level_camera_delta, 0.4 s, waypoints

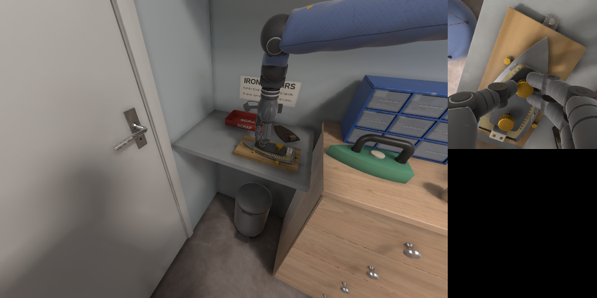R 153 376 538, 0 100 0, 7 0 100, 12, tips 0 -18 176, 15 15 177, -15 17 178. Base. Camera 1300, 0 62 79, 100 0 0

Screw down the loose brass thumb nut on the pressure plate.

R500496500500501500504t500497500i500503500m500502500 B499501500
